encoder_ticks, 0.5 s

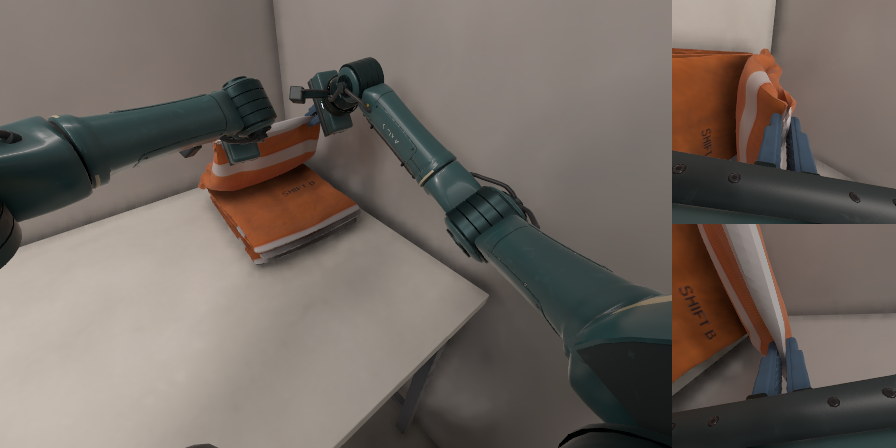R joints 67 24 -32 64 -141 62 -84, 755 -247 1036, 82 15 -55, 54 11 84, 7. L joints 100 -10 -102 49 -131 68 170, 702 -53 1038, 84 14 -52, 52 8 85, 7. Torso joints 337. Base. Head -23 39. Camera 108 -33 1277, 72 -30 -63, -39 -92 0
2816,2322,1683,2782,442,2756,1095,7,3186,1939,885,2607,558,2825,3984,7,337,0,0,2048,1787,2491

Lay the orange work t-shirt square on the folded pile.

2717,2374,1705,2910,440,2815,1127,5,3082,1958,1011,2704,433,2949,4003,4,340,0,0,2048,1788,2491
